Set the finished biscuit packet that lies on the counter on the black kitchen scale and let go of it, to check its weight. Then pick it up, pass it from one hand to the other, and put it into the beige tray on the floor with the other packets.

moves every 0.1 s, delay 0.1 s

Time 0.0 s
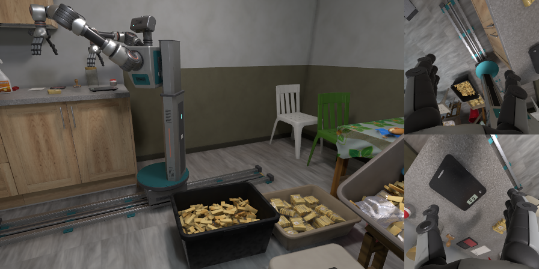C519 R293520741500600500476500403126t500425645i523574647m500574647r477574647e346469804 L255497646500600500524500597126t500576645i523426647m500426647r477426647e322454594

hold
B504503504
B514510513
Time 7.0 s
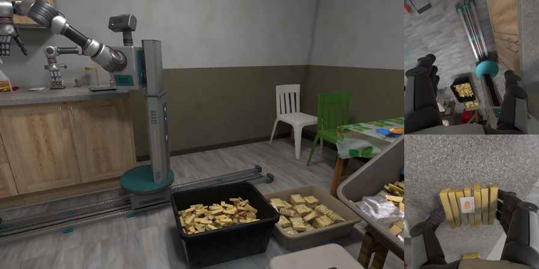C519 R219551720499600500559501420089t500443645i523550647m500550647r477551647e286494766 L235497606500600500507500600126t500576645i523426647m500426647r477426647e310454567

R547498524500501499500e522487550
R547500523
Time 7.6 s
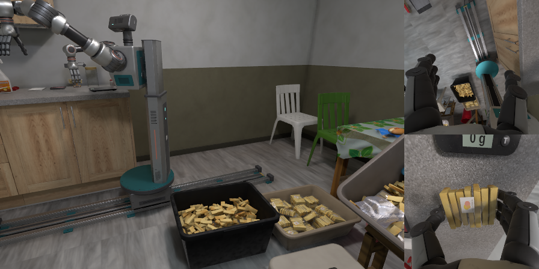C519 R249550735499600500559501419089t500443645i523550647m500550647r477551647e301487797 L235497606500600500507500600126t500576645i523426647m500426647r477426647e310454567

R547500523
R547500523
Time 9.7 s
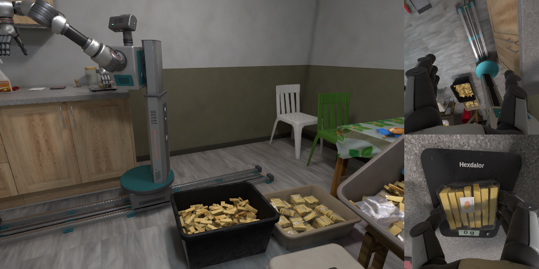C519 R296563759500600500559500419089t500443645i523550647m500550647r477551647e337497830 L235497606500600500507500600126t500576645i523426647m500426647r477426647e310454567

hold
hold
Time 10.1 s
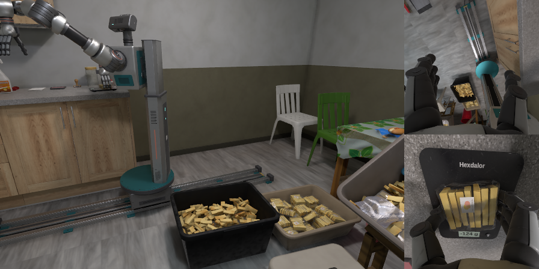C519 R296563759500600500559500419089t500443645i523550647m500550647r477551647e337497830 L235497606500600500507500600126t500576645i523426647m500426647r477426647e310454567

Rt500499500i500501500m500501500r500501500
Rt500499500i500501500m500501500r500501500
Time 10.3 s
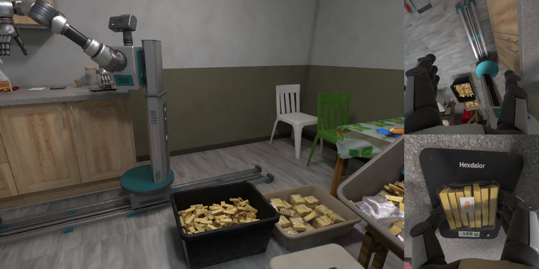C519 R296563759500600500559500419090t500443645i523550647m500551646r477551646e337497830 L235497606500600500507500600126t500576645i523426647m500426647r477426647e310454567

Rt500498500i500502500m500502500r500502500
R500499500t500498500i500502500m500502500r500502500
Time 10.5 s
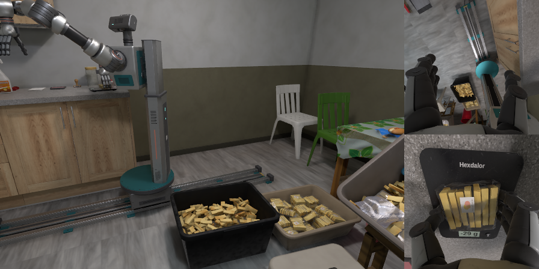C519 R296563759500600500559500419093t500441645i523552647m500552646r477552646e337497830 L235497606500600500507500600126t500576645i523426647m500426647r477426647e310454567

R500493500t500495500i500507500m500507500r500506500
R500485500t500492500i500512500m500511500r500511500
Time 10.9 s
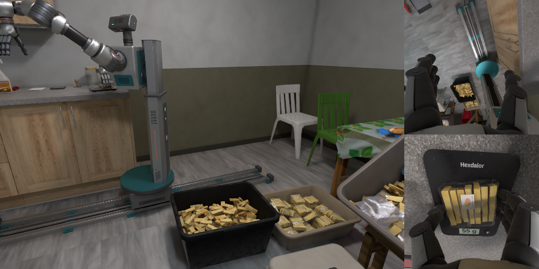C519 R296560759500600500559500419105t500437645i523559647m500559647r477559647e338496830 L235497606500600500507500600126t500576645i523426647m500426647r477426647e310454567

R500482500t500496500
R500488500500501500500
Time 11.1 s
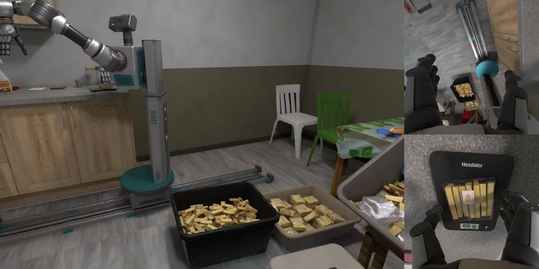C519 R296555759500600500559500419117t500431645i523566647m500566647r477566647e338494830 L235497606500600500507500600126t500576645i523426647m500426647r477426647e310454567

R500494500
Rt500499500
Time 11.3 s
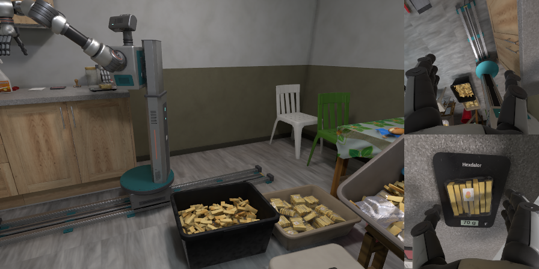C519 R296552759500600500558500419121t500431645i523569647m500569647r477569647e338493830 L235497606500600500507500600126t500576645i523426647m500426647r477426647e310454567

hold
hold
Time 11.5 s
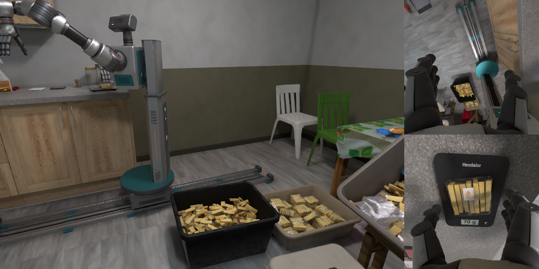C519 R296552759500600500558500419122t500430645i523569647m500569647r477569647e338493830 L235497606500600500507500600126t500576645i523426647m500426647r477426647e310454567

R499507500t500504500i500497500m500497500r500497500
R498515500t500506500i500495500m500495500r500495500
R498521501m500495500r500495500
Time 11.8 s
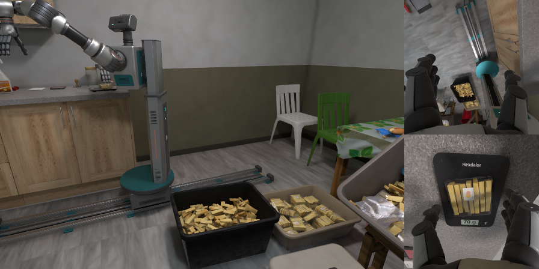C519 R296553759500600500558500419120t500430645i523568647m500568647r477568647e338493830 L235497606500600500507500600126t500576645i523426647m500426647r477426647e310454567

R498522501t500503500i500496500m500495500r500495500
R499519500t500502500i500496500m500495500r500495500
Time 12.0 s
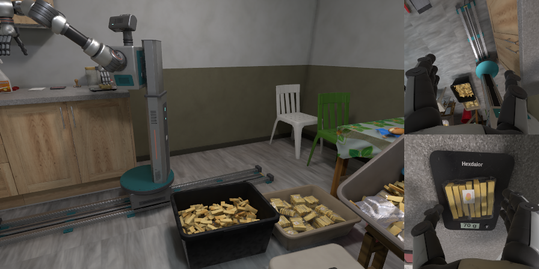C519 R295557759500600500558500419112t500435645i523564647m500564647r477564647e337495830 L235497606500600500507500600126t500576645i523426647m500426647r477426647e310454567

R500513500t500502500i500496500m500496500r500495500
R500506500t500503500i500496500m500495500r500495500
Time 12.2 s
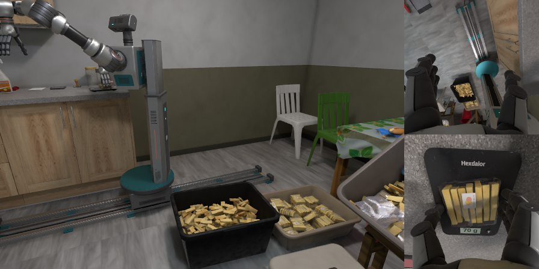C519 R295562759500600500558500419108t500436645i523562647m500561647r477561647e337496830 L235497606500600500507500600126t500576645i523426647m500426647r477426647e310454567

Rt500503500i500496500m500495500r500495500
R500500500t500503500i500496500m500495500r500495500
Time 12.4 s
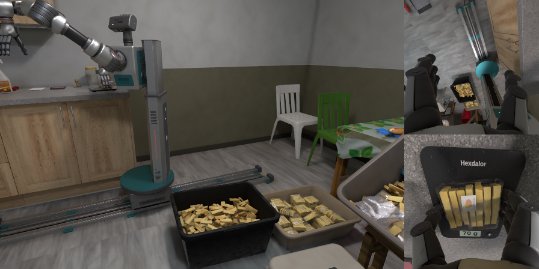C519 R295563759500600500558500419104t500437645i523560647m500559647r477558647e337497830 L235497606500600500507500600126t500576645i523426647m500426647r477426647e310454567

Rt500504500i500496500m500495500r500495500
Rt500504500i500495500m500495500r500495500
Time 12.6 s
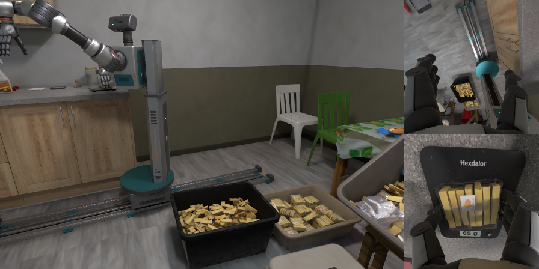C519 R295563759500600500558500419099t500439645i523557647m500556647r477556647e337497830 L235497606500600500507500600126t500576645i523426647m500426647r477426647e310454567

Rt500502500i500495500m500495500r500495500
Rt500499500i500495500m500501500r500500501
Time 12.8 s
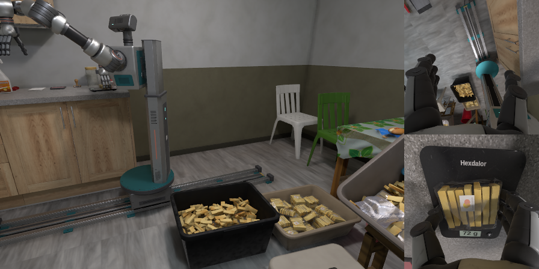C519 R295563759500600500558500419096t500440645i523555647m500554647r477554646e337497830 L235497606500600500507500600126t500576645i523426647m500426647r477426647e310454567

Ri500495500m500501500r500501500
Rt500504500i500499500m500499500r500499500
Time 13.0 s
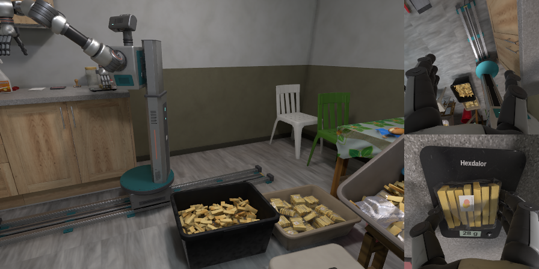C519 R295564759500600500558500419096t500439645i523553647m500553647r477553647e337497830 L235497606500600500507500600126t500576645i523426647m500426647r477426647e310454567

Rt500509501i500499500m500496500r500496500
Rt500512501i500496500m500494500r500494500
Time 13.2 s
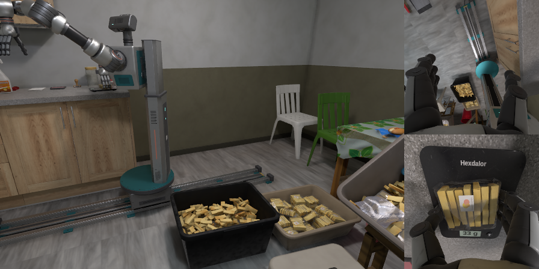C519 R295563759500600500558500419097t500439645i523552647m500553647r477553647e337497830 L235497606500600500507500600126t500576645i523426647m500426647r477426647e310454567

Rt500512501i500494500m500493500r500493500
R500499500t500512500i500493500m500492500r500492500
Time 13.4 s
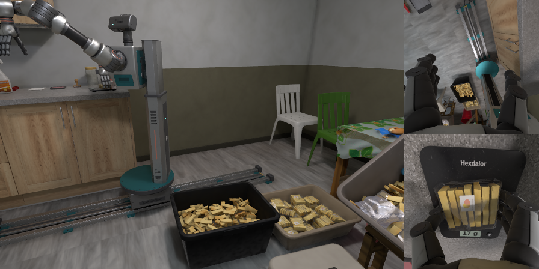C519 R295563759500600500558500419093t500442645i523553647m500553646r477553647e337497830 L235497606500600500507500600126t500576645i523426647m500426647r477426647e310454567

R500493500t500511501
R499484500i500493501
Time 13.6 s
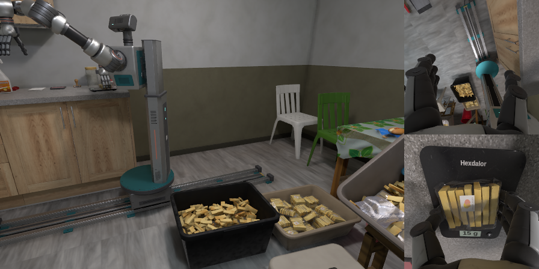C519 R295563759500600500558500419091t500443645i523552646m500552646r477552646e337497830 L235497606500600500507500600126t500576645i523426647m500426647r477426647e310454567

R497475498e500487498
R495470496
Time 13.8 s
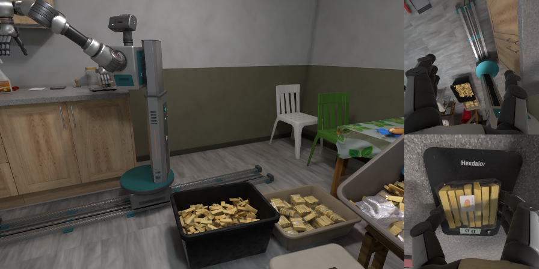C519 R295560759500600500558500419090t500443645i523551646m500551646r477551646e337496830 L235497606500600500507500600126t500576645i523426647m500426647r477426647e310454567

R491469495
R488473493
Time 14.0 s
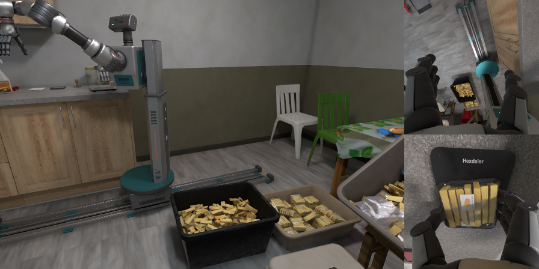C519 R294554758500600500558500419090t500443645i523550647m500551646r477551646e337493829 L235497606500600500507500600126t500576645i523426647m500426647r477426647e310454567

R487479493
R490485494
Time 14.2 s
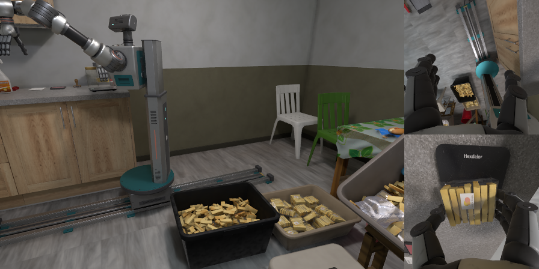C519 R291547757500600500558500419090t500443645i523550647m500550646r477550646e335490827 L235497606500600500507500600126t500576645i523426647m500426647r477426647e310454567

R494492497
hold
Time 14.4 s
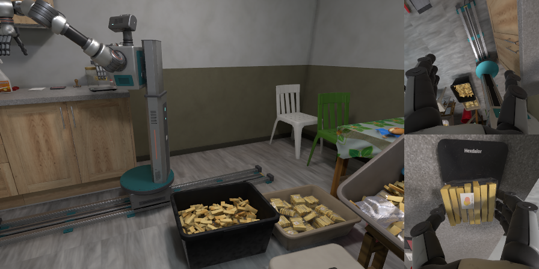C519 R289544755500600500558500419090t500443645i523550647m500550646r477550646e332488826 L235497606500600500507500600126t500576645i523426647m500426647r477426647e310454567

R500500500
hold
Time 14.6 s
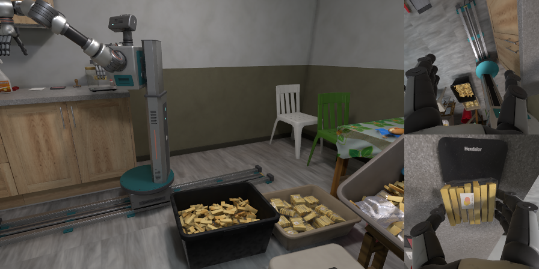C519 R288543755500600500558500419090t500443645i523550647m500550646r477550646e332488826 L235497606500600500507500600126t500576645i523426647m500426647r477426647e310454567

hold
B498499503
B494497509
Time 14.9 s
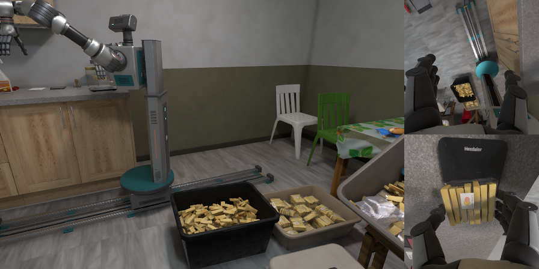C519 R288543755500600500558500419090t500443645i523550647m500550646r477550646e332488826 L235497606500600500507500600126t500576645i523426647m500426647r477426647e310454567

B489494516
B484492522
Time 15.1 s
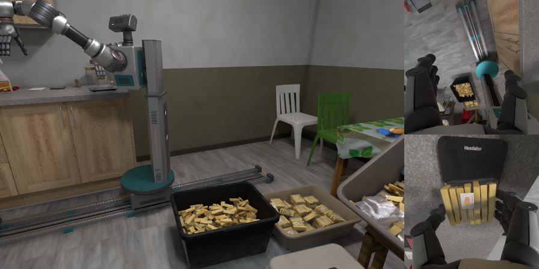C519 R288544754500600500559500419090t500443645i523550647m500550646r477550646e331488825 L236497605500600500506500600126t500576645i523426647m500426647r477426647e312454566

B479491528
B475489534
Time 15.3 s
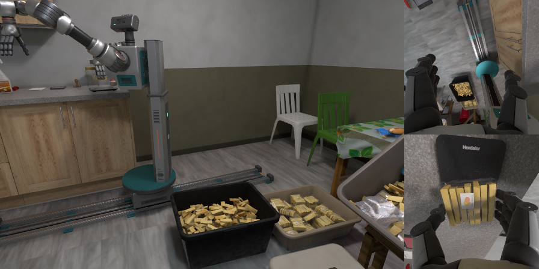C519 R289544753500600500562500421090t500443645i523550647m500550646r477550646e330488825 L242497601500600500503500600126t500576645i523426647m500426647r477426647e319454565

B470488540
B465487545
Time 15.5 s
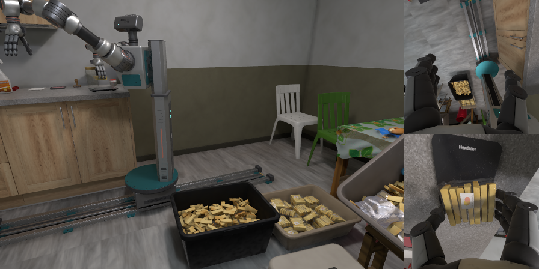C519 R292543749500600500565500424090t500443645i523550647m500550646r477550646e328488824 L252497596500600500498500600126t500576645i523426647m500426647r477426647e331454564

B460486550
B455487555
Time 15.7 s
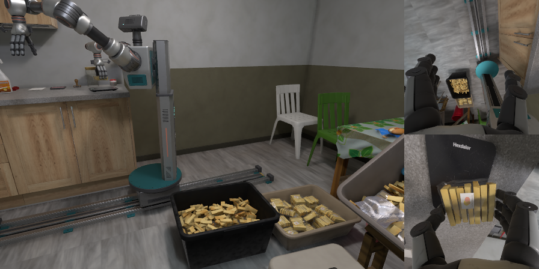C519 R294544745500600500570500429090t500443645i523550647m500550646r477550646e326488822 L266497589500600500491500600126t500576645i523426647m500426647r477426647e346454563

B449487559
B444488563
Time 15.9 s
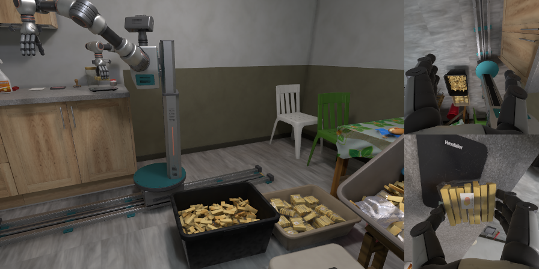C519 R300544739500600500576500435090t500443645i523550647m500550646r477550646e325488818 L284497582500600500483500599126t500576645i523426647m500426647r477426647e366454562

B440490567
B436493570
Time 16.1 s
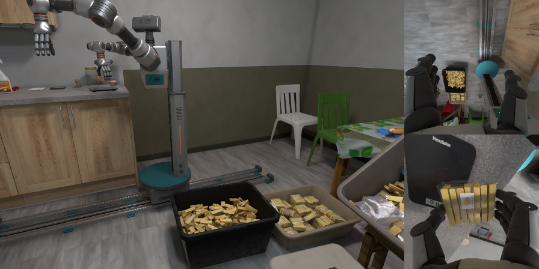C519 R307544733500600500582500443090t500443645i523550647m500550646r477550646e325488814 L306497574500600500473500596126t500576645i523426647m500426647r477426647e390454562

B432496571
B430500573
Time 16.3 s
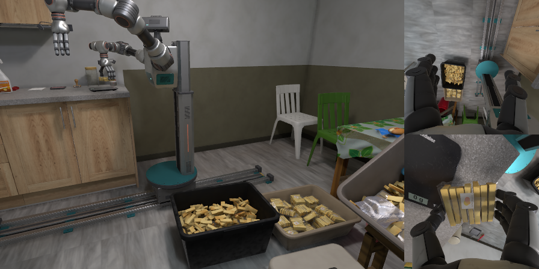C519 R317544725500600500588500452090t500443645i523550647m500550646r477550646e326488807 L333497567500600500463500593126t500576645i523426647m500426647r477426647e418454564

B429504575
B428507576
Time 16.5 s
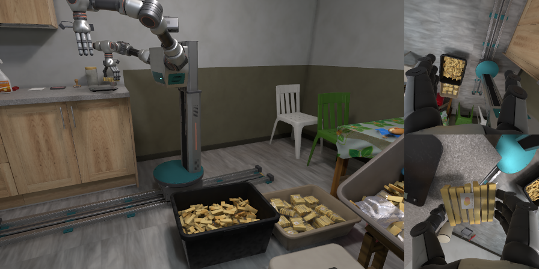C519 R329544717500600500592500462090t500443645i523550647m500550646r477550646e329488799 L363497562500600500453500588126t500576645i523426647m500426647r477426647e447454568

B428512575
B429516575
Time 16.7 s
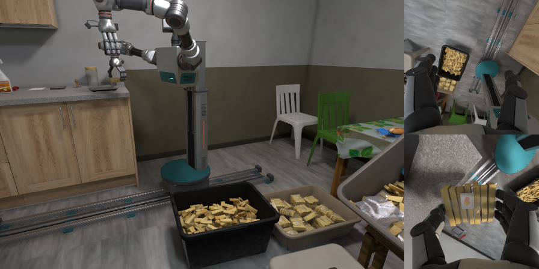C519 R343543708500600500596500473090t500443645i523550647m500550646r477550646e333488790 L395497558500600500443500582126t500576645i523426647m500426647r477426647e478454574

B431520574
Ri500496500m500495501 B435523573
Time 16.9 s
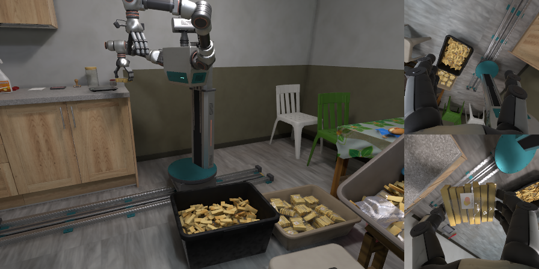C519 R360543700500600500599500484090t500443645i523550647m500550646r477550646e340488780 L428497557500600500434500575126t500576645i523426647m500426647r477426647e508454582

B439525571
B443527568
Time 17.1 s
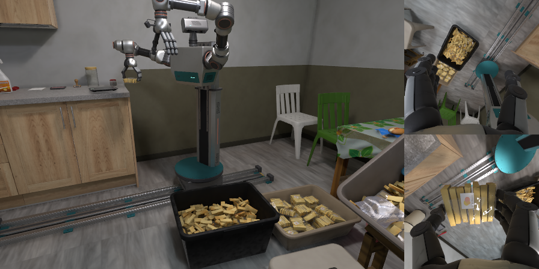C519 R377543692500600500600500495090t500443645i523550647m500550646r477550646e348488769 L461497557499600500426500568126t500576645i523426647m500426647r477426647e538454592

B448529565
B454529561
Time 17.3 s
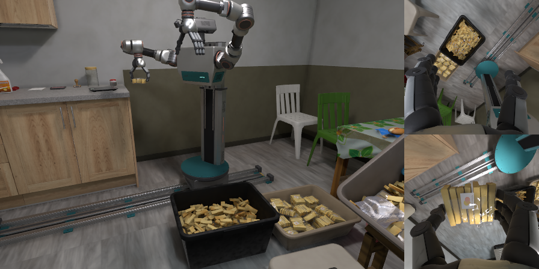C519 R394543684500600500600500505090t500443645i523550647m500550647r477550646e357488759 L491497559499600500420500559126t500576645i523426647m500426647r477426647e564454602

B459528558
B464528553
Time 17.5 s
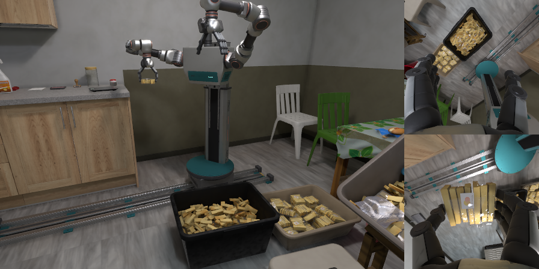C519 R410543678500600500599500515090t500443645i523550647m500550647r477550646e367488748 L519497563499600500414500551126t500576645i523426647m500426647r477426647e587454612

B469526548
B473523543
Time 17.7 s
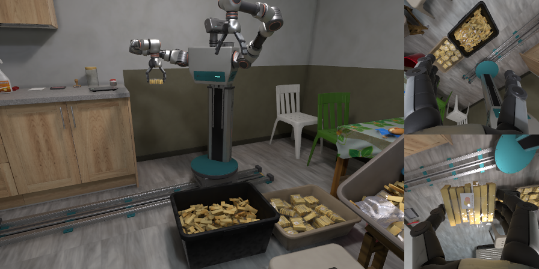C519 R425543672500600500597500523090t500443645i523550647m500550647r477550646e375488739 L543497567499600500410500544126t500576645i523426647m500426647r477426647e607454621

B478521538
B483519531
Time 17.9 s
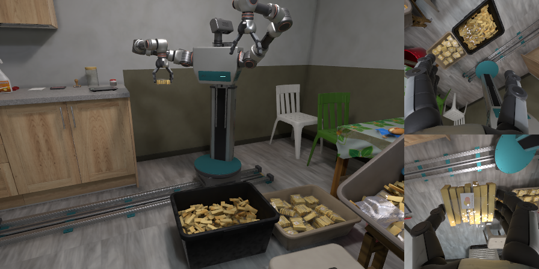C519 R437543668500600500596500530090t500443645i523550647m500550647r477550646e383488732 L561497571499600500408500538126t500576645i523426647m500426647r477426647e622454630

B487515525
B490511519
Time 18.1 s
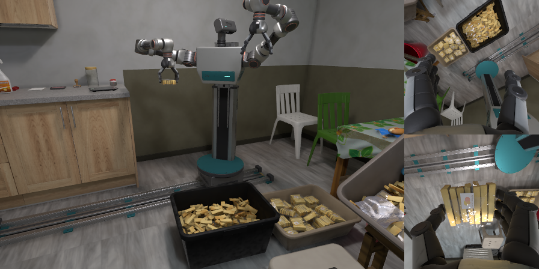C519 R446543665500600500594500534090t500443645i523550647m500550647r477550646e389488726 L575497574500600500406500533126t500576645i523426647m500426647r477426647e633454636

B493507513
B497504507
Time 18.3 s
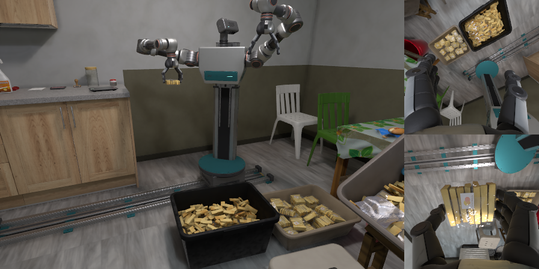C519 R451543663499600500593500537090t500443645i523550647m500550647r477550646e393488722 L584497576499600500405500530126t500576645i523426647m500426647r477426647e639454640

hold
hold
